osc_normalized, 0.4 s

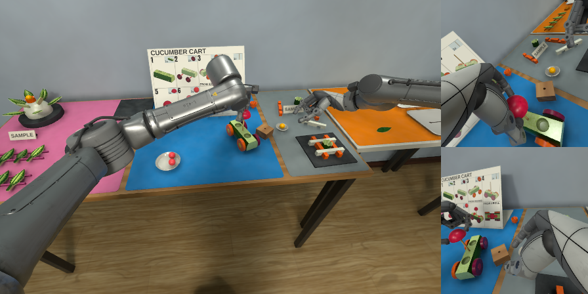R 693 -345 137, 0 71 -71, 100 0 0, 17, tips 15 28 134, 17 74 135, 7 47 81, -11 44 71. L 730 -154 125, -4 -14 -99, -90 43 -3, 28, tips 14 -18 123, 17 -78 124, 7 -47 77, -11 -44 68. Base. Camera 138 -11 557, 71 -6 -71, -9 -100 0

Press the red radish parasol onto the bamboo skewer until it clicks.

[0.000, 0.000, 0.000, 0.000, 0.000, 0.000, 0.68, 0.000, 0.000, 0.000, 0.000, 0.000, 0.000, 0.000, 0.000, 0.000, 0.000, 0.000, 0.000, -0.001, 0.004, 0.000, 0.000, 0.000, 0.000, 0.41, -0.002, 0.026, 0.018, 0.000, -0.019, 0.000, 0.000, 0.000, 0.000, 0.000, 0.000, 0.000, 0.000, 0.000, 0.000]
